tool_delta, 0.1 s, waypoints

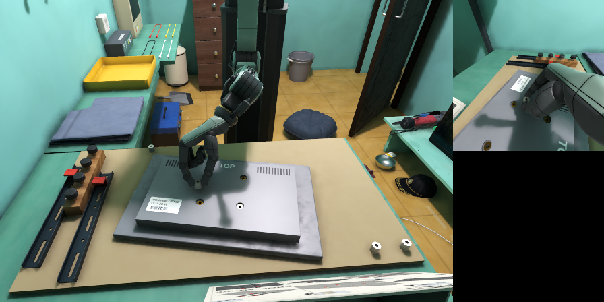R -76 507 521, 0 81 -59, -100 0 -1, 2, tips 19 43 148, 22 73 150, 8 54 76, -14 52 68. Base. Camera 595, -1 62 78, 100 1 0

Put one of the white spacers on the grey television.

R502497503501500500499t502512497i501488497m500499501r500499501 B500500499
